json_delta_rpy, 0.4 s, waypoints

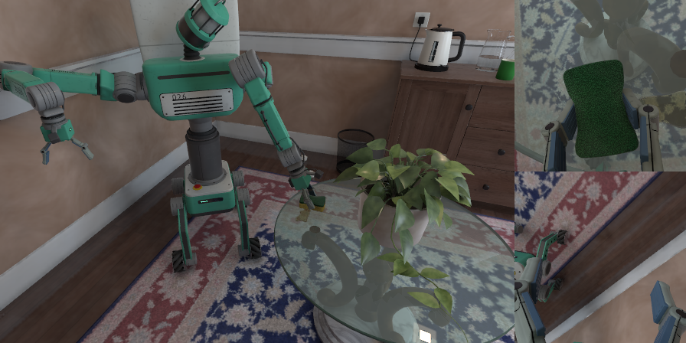R 396 -447 764, 0 0 -100, 0 -100 0, 116. L 470 386 518, 23 40 -89, 87 -49 0, 50. Base. Camera 1399 -7 1258, -84 16 -52, 19 98 -1

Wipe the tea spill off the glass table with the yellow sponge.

{"right": {"position": {"x": 0.5, "y": 0.3, "z": -0.1}}, "left": {"position": {"x": 56.2, "y": -44.3, "z": -2.1}, "rotation": {"roll": -0.1, "pitch": 0.3, "yaw": 0.0}, "grip": 0.42}}
